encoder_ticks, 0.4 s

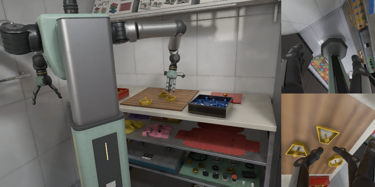R joints 81 111 -108 85 -68 19 -78, 184 -665 95, 2 24 -97, -79 59 13, 24, tips 0 -22 146, 23 102 129, 0 20 147, -23 102 129. L joints 114 28 -127 132 -58 -1 -85, 371 135 165, 0 0 -100, -4 -100 0, 126, tips 0 76 145, 23 -74 147, 0 -74 147, -23 -74 147. Torso joints 780. Base. Camera -961 277 495, 82 -50 -27, -53 -84 -7
2968,3307,819,3017,1269,2259,1158,24,0,-22,146,23,102,129,0,20,147,-23,102,129,3342,2367,606,3554,1391,2041,1081,126,0,76,145,23,-74,147,0,-74,147,-23,-74,147,780,0,0,2048

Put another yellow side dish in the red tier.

2963,3302,795,3004,1296,2264,1151,25,0,-23,146,23,103,129,0,20,147,-23,102,129,3341,2367,606,3554,1391,2040,1081,126,0,76,145,23,-74,147,0,-74,147,-23,-74,147,781,0,0,2048
